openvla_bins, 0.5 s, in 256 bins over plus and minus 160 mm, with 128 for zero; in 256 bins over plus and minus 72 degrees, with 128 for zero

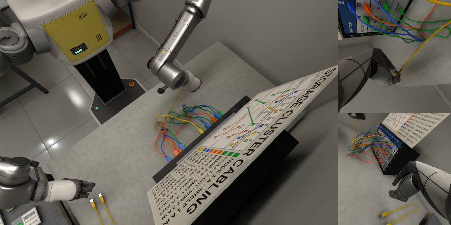R -319 286 695, 26 33 91, 97 -5 -25, 8, tips 16 34 134, 17 68 135, 7 47 80, -11 43 71. L 90 -162 838, -1 -49 87, -82 -50 -28, 0, tips 16 -38 135, 18 -60 137, 7 -49 68, -12 -47 60. Base. Camera 941, -1 -38 -93

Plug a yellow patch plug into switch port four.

128 128 128 128 128 128 20 128 128 128 128 128 128 128 128 128 128 128 128 140 103 194 125 134 61 0 128 129 129 128 127 129 128 128 127 128 128 127 128 128 128
